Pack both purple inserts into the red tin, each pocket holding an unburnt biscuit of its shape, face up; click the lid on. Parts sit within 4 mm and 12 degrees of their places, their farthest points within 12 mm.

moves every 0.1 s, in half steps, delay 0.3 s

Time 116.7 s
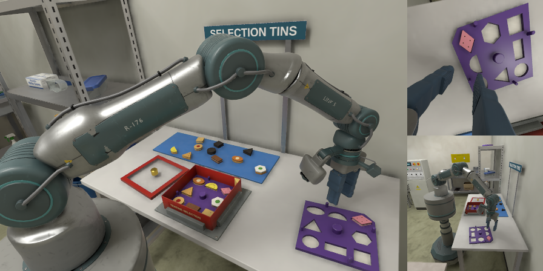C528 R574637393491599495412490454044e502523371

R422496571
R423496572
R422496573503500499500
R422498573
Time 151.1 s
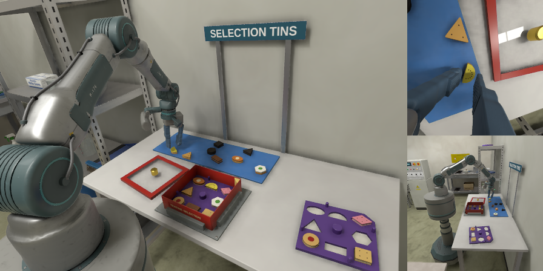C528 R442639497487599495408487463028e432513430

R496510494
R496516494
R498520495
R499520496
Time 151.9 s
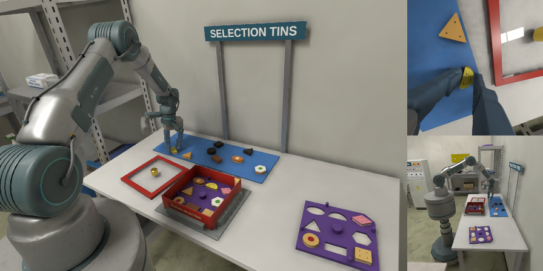C528 R441645495487599495409486462028e432515431

R501498498500500500491
hold
hold
hold
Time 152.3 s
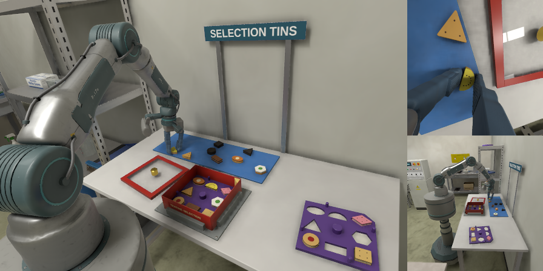C528 R441646496488599495409486462028e432516432

hold
hold
R499488497
R501478496
R507466492500502500500
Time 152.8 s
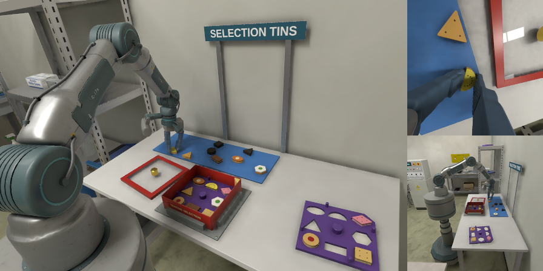C528 R441646496488599495409486462023e432517432

R518460485500508500500
R538468469500520500500
R560480450499532502500
R579490439499538502500
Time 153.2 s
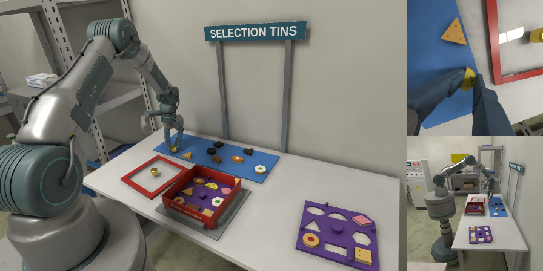C528 R442641495488599495408487463023e432514430

R587496434500542500500
R589498432500544498500
R589498431498544498500
R587496432498544498500
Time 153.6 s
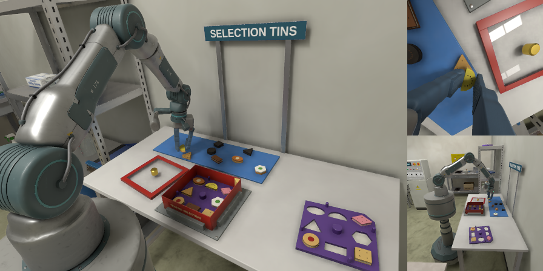C528 R456638484486599498402486486023e440506424

R586498432500544500500
R588496432500544500500
R588498431499544498500
R587498433499544498500
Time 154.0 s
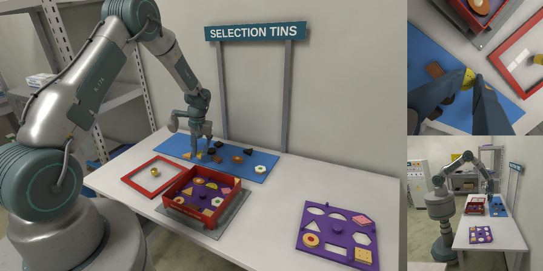C528 R475638470486599503403486520023e451502416

R587498434499542498500
R587496432499542498500
R587498432499544498500
R586498431499544498500
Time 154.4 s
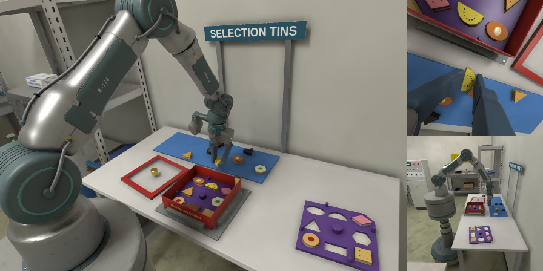C528 R494638455488599508415485550023e463499406

R586498433499544499500
R586496434498544499500
R586496433498544499500
R587498433499544497500
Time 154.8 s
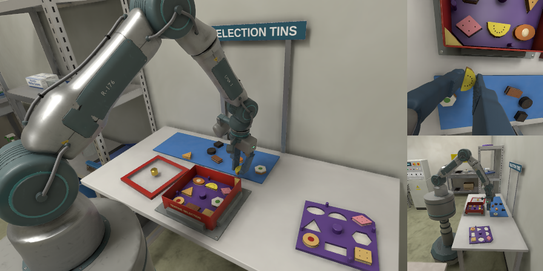C528 R513638440490599511436486575023e473499397

R586498430499544497500
R587496432499544497500
R587496433500544500500
R586498433500544500500
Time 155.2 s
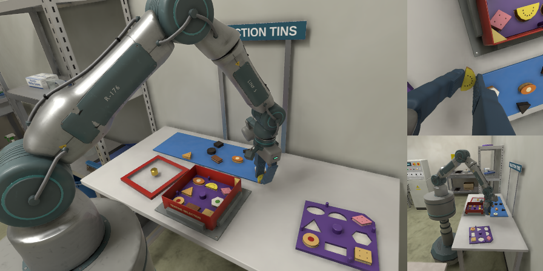C528 R533638426495599513464486592023e482501387

R586498431498544498500
R585496432498544498500
R586498433500542498500
R584498435500540498500
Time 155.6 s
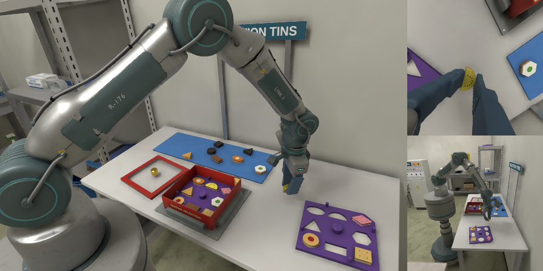C528 R552638411498599514497486599023e490505377

R577498440500538498500
R560500450499532498500
R545504461499524498500
R529506476499516498500
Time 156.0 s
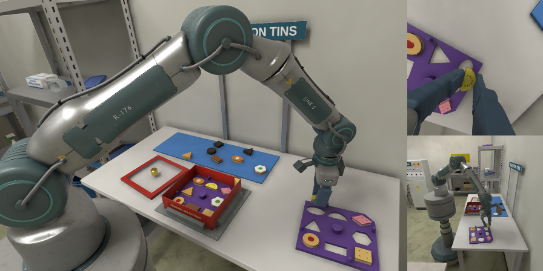C528 R571638397503599513528486595023e498512369

R513504487499508498500
R503504494
hold
R497500499
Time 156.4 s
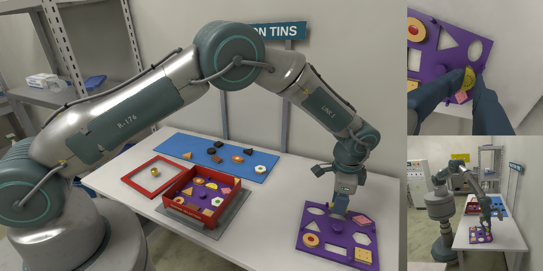C528 R580640390505599513543486589023e502518364

hold
hold
hold
hold
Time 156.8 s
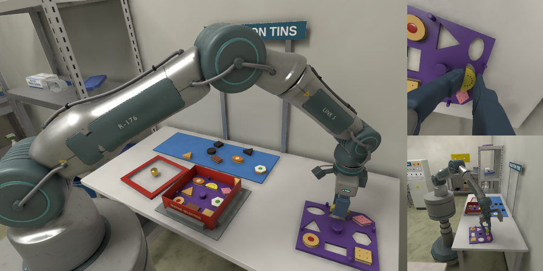C528 R580641389506599512543486589023e502519364

hold
R496496500
R494496501
hold
R497496499
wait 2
R499502498500502500500
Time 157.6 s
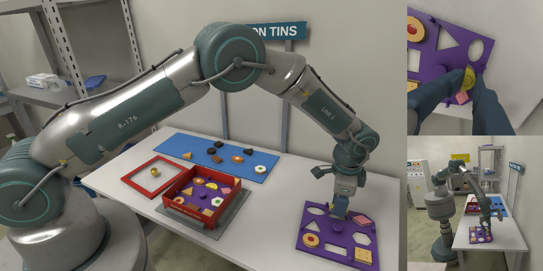C528 R580641390506599512543486589023e502518364

R500508500
R500514500
R500516500
R499514498
R499510498
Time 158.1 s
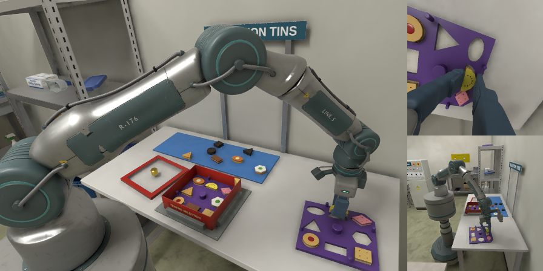C528 R580642390506599512544487589023e503519364

R497506499
hold
R497500499500502500500
hold
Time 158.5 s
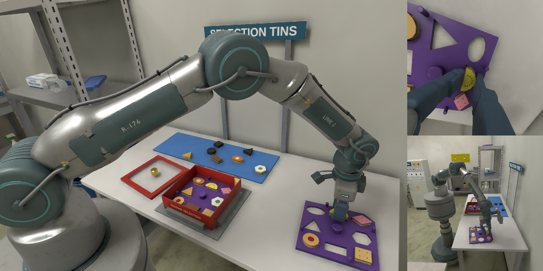C528 R580646390506599512544486589023e504522364

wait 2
R496496498500500500510
R496496498500500500504
R497492499
R497484499
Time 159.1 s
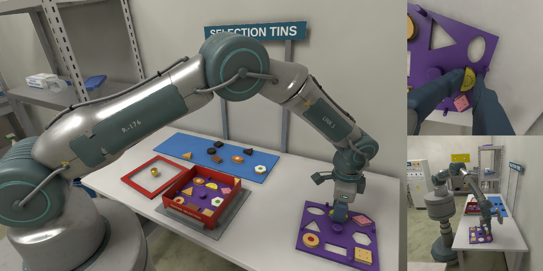C528 R580646390506599512544487589023e504523365

R497470499
R496456500
R490456510
R476468527
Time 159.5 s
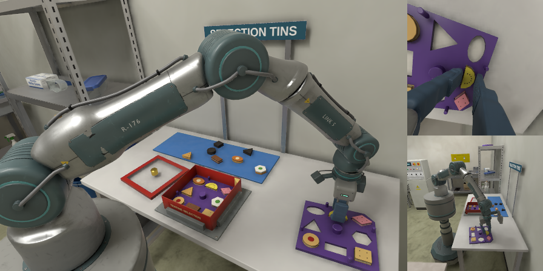C528 R580644389506599512544487589027e504522364

R459482549500502500508
R443490569500504500500
R433496580498506501500
R430496583498506501500
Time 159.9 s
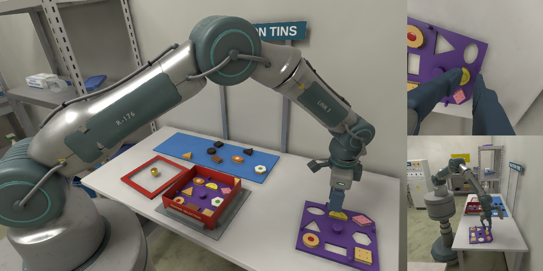C528 R577637394506599512545487588027e501516366

R431496584500506500500
R431496582500506500500
R430498584498504501500
R429498585498504501500
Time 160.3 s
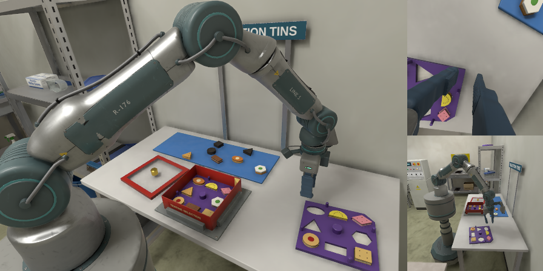C528 R563637411506599511548488587035e494510375

R429496585500504500500
R431496584501506502500
R431498583501506502500
R431498583498504501500
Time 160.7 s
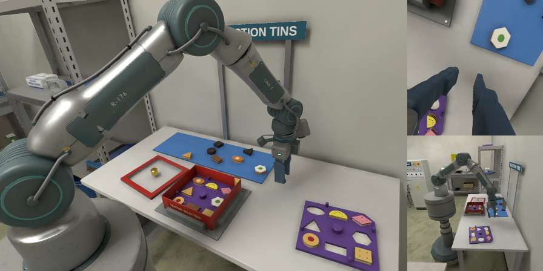C528 R549637430507599509552489585035e487507387

R429500583498504501500
R429502583500506500500
R433504578501506502500
R440504573501504502500
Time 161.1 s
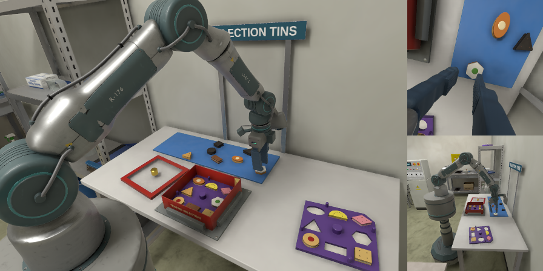C528 R534637448506599508555490583035e479506397

R449504562
R460504546500502500500
R474500528
R487498513
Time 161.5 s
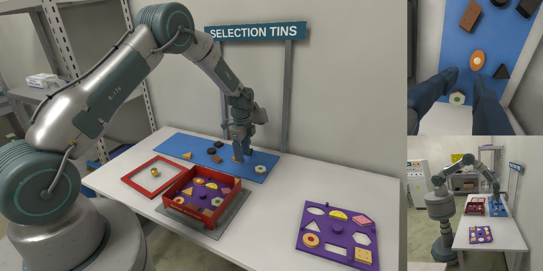C528 R521638465506600508558490581035e471509407

R494498505
hold
hold
hold
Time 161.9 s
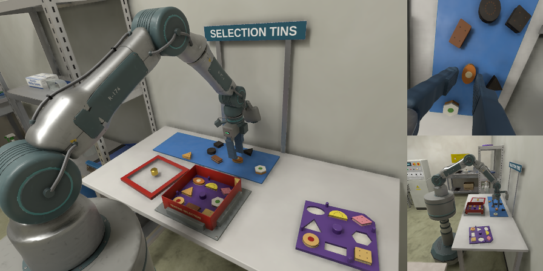C528 R517639471506600508559490580035e468511411

R500504500
R501514502
R501522502
R500524500
R500520500
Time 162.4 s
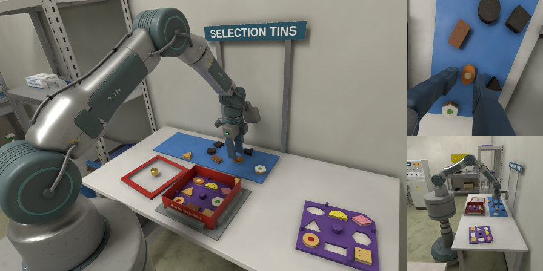C528 R517640471506600508559490580035e468511412

R497514500
hold
R497498500
hold
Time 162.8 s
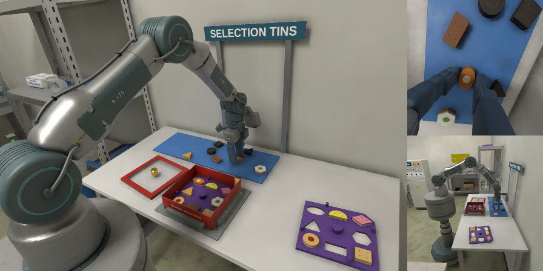C528 R517646472506600508559490580035e469515413

R499498498500500500491
hold
hold
hold
hold
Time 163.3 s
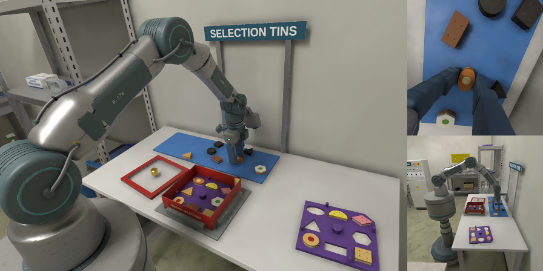C528 R517646472506600508559490580035e469516413

hold
R497492500
R497484500
R498472497
R501460494
R511462481500498500500
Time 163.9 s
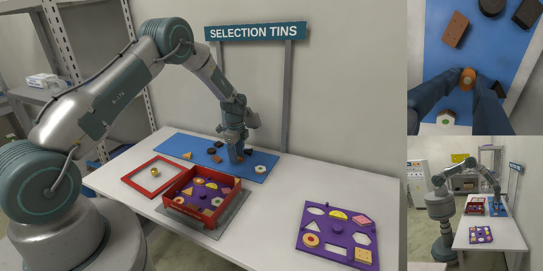C528 R517646472506600508559490580030e469516413

R525472460
R537486440500496500500
R548492425500494500500
R553496417
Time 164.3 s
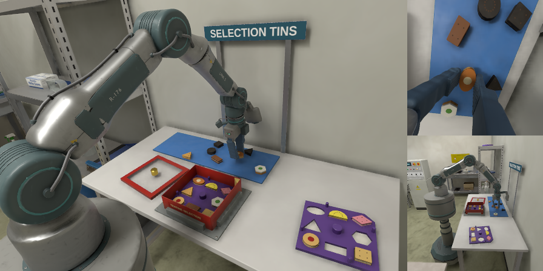C528 R518639470506599508558490581030e469511411

R554498415500496500500
R554496415500494500500
R554496414500494500500
R554496416499494498500
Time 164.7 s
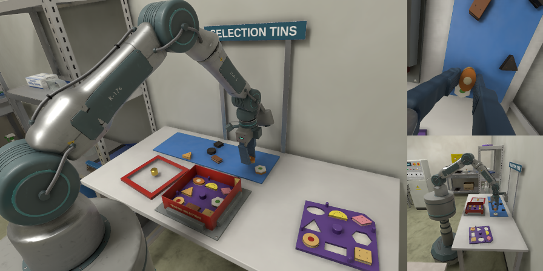C528 R528638455505600508556490582030e475507403

R554498417497494499500
R554498416497496499500
R555498416500496500500
R555496415500496500500
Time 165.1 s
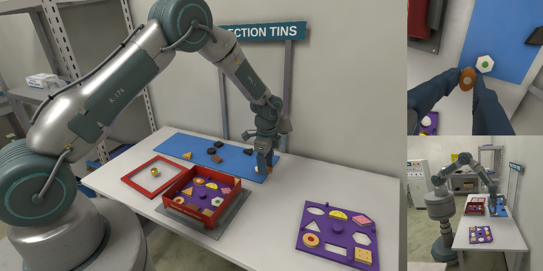C528 R540638437505599509552490585030e482506392

R554496417499494498500
R551498419499494498500
R549498422499496498500
R543500431500496500500
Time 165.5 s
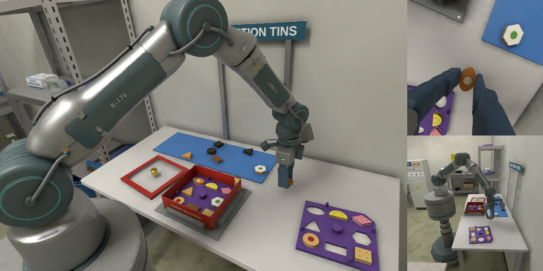C528 R551638421504600509549490586030e489507382

R534502446500496500500
R522504462
R513504479
R504504491
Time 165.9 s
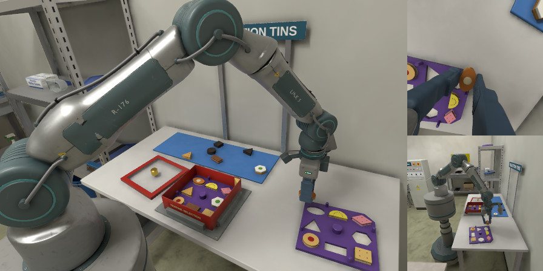C528 R564638402504600509546490588030e495509373

R498504496
hold
hold
hold
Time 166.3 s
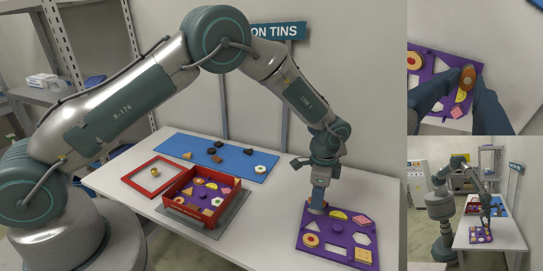C528 R567640397504600509545491589030e497512370

hold
R499504498
R497510499
R497514499
R497516499
R497516499
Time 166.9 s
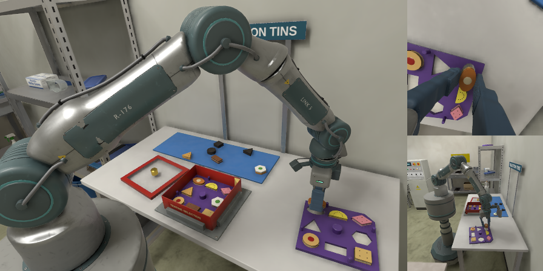C528 R567641397504600509545491589030e498512370

R497512499
R497506499
R499502498
hold
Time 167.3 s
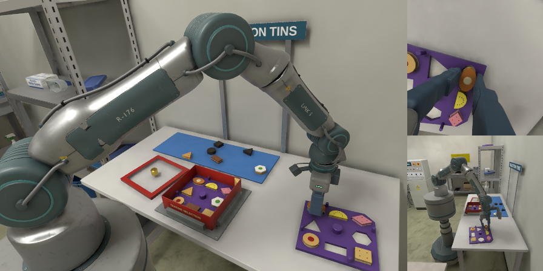C528 R567645397504600509545491589030e499515370

hold
hold
R497496499500500500510
R497496499500500500503
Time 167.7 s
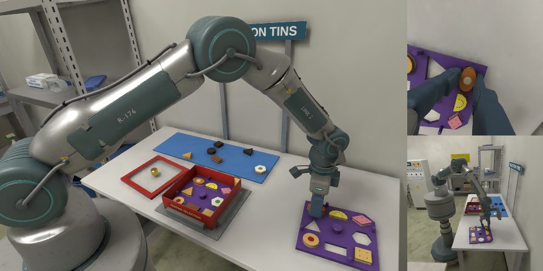C528 R567646397504600509545491589030e499516370

R497492499
R497484499
R497470499
R496458500
R487458509502502499500
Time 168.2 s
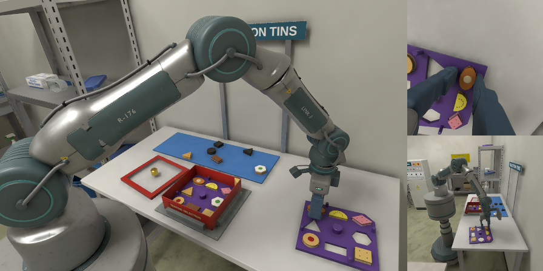C528 R567646397504600509545491589037e499516370

R473468526502504499500
R455482546500508500495
R436492565500510500500
R426496575500512500500
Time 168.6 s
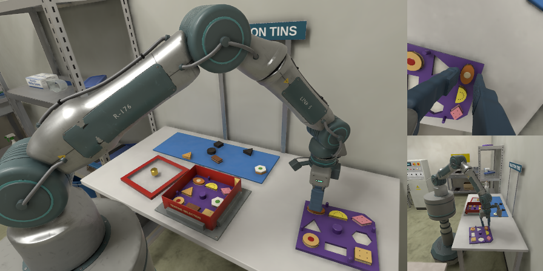C528 R567639398504599509545490589033e496511370

R421496578502512499500
R422496578502512499500
R423496578502514499500
R422498580500514500500
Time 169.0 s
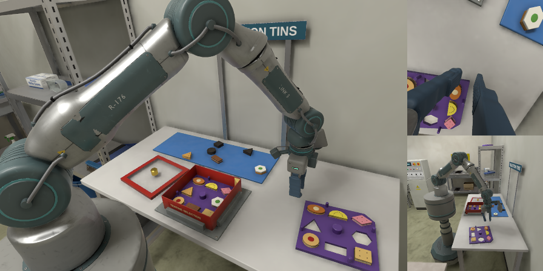C528 R555637411505599509552490585028e490505378

R420498580500512500500
R423496579502512499500
R422496578503512500500
R423498578503512500500
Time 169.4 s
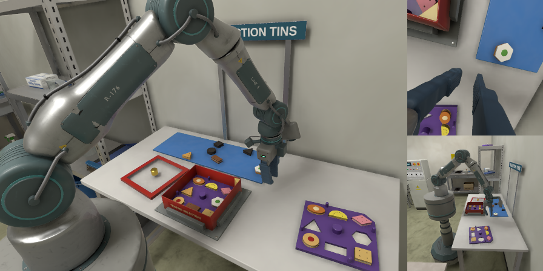C528 R538637428507599509560489579028e481501388

R420498579501512499500
R421500579501512499500
R423502578503514500500
R427506574501512501500
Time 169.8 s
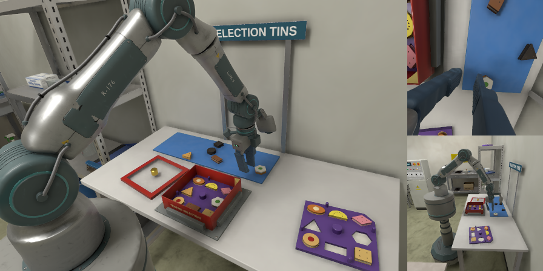C528 R522637446509599509567488573028e472500399

R432506568500510500500
R443504557501510498500
R457502542503508500500
R472500527
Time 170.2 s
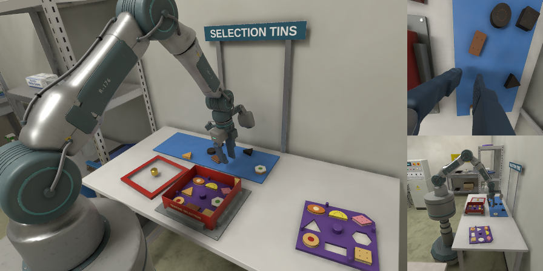C528 R506638463510599508573487567028e462501409

R486500512
R492498504500500500500
hold
hold
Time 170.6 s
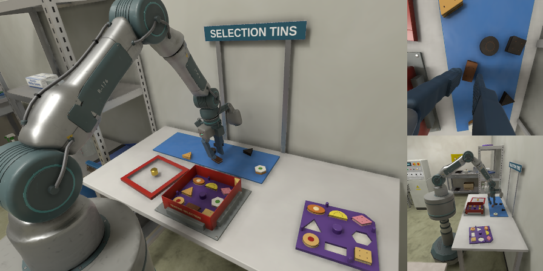C528 R496639473511599508577486562028e456503414

hold
hold
hold
R501498498
hold
